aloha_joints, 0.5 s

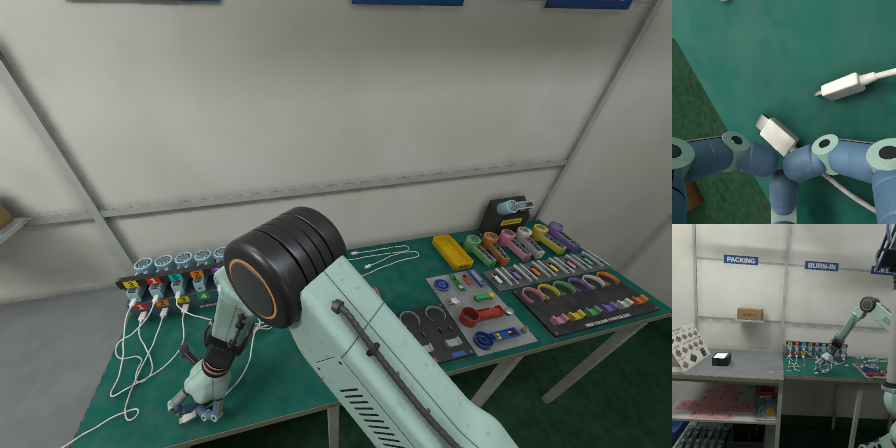R joints -26 41 105 -115 -28 -127, 410 350 22, -2 53 -85, 5 -85 -53, 4, tips 0 -13 128, 7 4 127, -8 5 127. Torso joints 266. Base. Camera 51 169 731, 71 -38 -59, -47 -88 0
[-0.451, 0.722, 1.829, -2.014, -0.496, -2.213, 0.03, 0.000, -0.013, 0.128, 0.007, 0.004, 0.127, -0.008, 0.005, 0.127, 0.266, 0.000, 0.000, 0.000]

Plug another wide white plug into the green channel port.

[-0.462, 0.773, 1.811, -1.949, -0.476, -2.275, 0.14, 0.000, -0.019, 0.132, 0.016, 0.009, 0.133, -0.015, 0.009, 0.133, 0.266, 0.000, 0.000, 0.000]
